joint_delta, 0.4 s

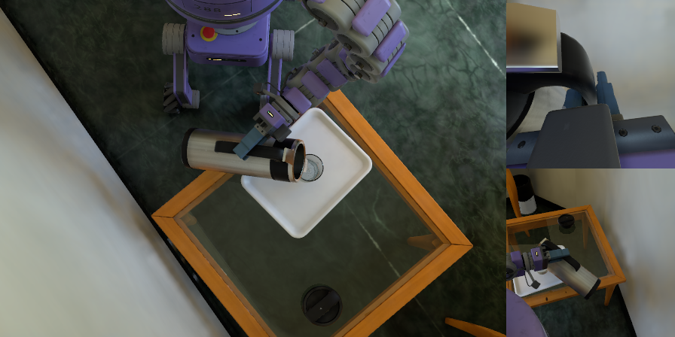R joints -49 33 -4 25 96 -27 -59, 451 71 666, 73 -66 -15, -4 -26 97, 19. Torso joints 46. Base. Camera 629 116 2187, -9 -1 -100, -6 100 -1

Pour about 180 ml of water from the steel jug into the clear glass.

R495501502498508496487481
